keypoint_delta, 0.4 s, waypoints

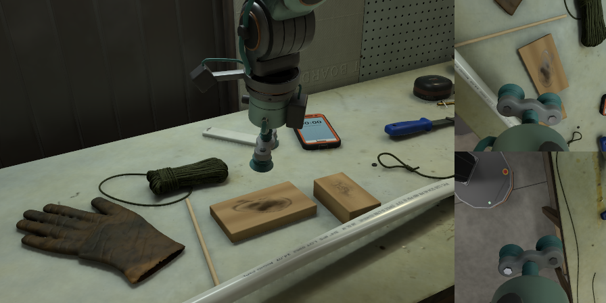R 688 211 507, -9 100 3, -44 -7 89, 40. L 34 295 550, -8 97 21, 25 -18 95, 40. Camera 1353, -3 46 88, 100 6 0

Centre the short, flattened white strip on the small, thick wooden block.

R500500500 L518530588446476530490498534
